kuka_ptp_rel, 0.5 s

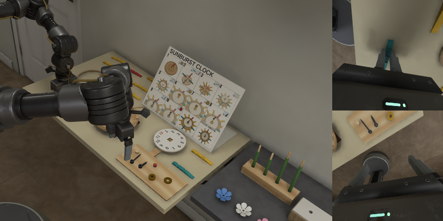R joints 119 45 -126 119 -67 11 -21, 461 -331 197, 0 0 -100, 0 -100 0, 110. L joints 84 28 -113 108 -67 -12 94, 451 202 13, -1 0 -100, 96 27 -1, 13. Torso joints 755. Base. Camera 29 -1175 1138, 45 63 -63, 85 -51 10

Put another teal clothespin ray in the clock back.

R: PTP_REL {A1 0.18, A2 0.05, A3 0.01, A4 -0.15, A5 -0.10, A6 0.26, A7 -0.19}
L: PTP_REL {A1 7.29, A2 -2.01, A3 1.99, A4 4.04, A5 -3.04, A6 5.97, A7 -2.48}
L: GRIP(7.5)
SET_torso({t1 -1.9})
